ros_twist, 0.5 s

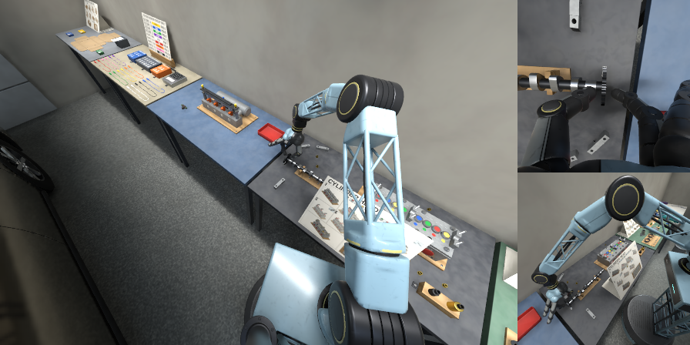R 757 316 85, -18 7 -98, 36 93 0, 25, tips 0 -25 176, 30 125 157, 0 23 178, -30 123 159. Base. Camera 8 229 939, 54 20 -82, 35 -94 0

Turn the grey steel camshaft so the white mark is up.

twist: {linear: {x: -0.024, y: 0.009, z: 0.001}, angular: {x: -0.24, y: -0.62, z: -0.01}}
gripper: {position: 0.026}
thumb: {thumb_x: 0.000, thumb_y: 0.000, thumb_z: 0.000}
index: {index_x: 0.000, index_y: 0.000, index_z: 0.000}
middle: {middle_x: 0.000, middle_y: 0.000, middle_z: 0.000}
ring: {ring_x: 0.000, ring_y: 0.000, ring_z: 0.000}
cmd_vel: {linear: {x: 0.000, y: 0.000}, angular: {z: 0.000}}
